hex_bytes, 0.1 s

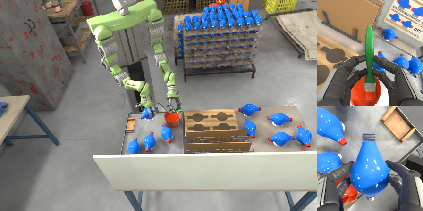R -230 1249 1102, 0 100 -5, -64 4 76, 69, tips 19 -43 146, 18 42 146, -18 42 146, -18 -43 146. L -25 1201 1058, 8 64 -76, -91 -27 -32, 12, tips 18 12 146, 18 -16 146, -18 -11 145, -18 11 145. Base. Camera 1396, -9 73 68, 99 12 0

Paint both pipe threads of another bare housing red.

7D58007C881F7F871C91A8008008008008008008008008008008008007647CE870800800800FFF800800800800800800800800800800800800800800800
